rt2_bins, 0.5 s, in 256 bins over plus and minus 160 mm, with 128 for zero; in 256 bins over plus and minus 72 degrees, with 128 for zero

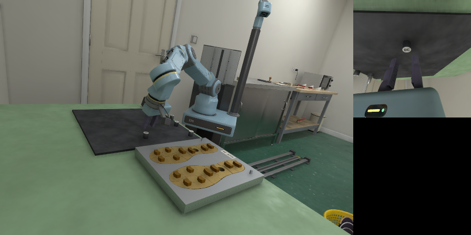R 722 -108 67, -11 -28 -95, 92 -38 1, 29. Camera 1356 172 336, -92 -25 -31, -31 94 17

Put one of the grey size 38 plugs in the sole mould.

0 128 127 118 127 129 133 152
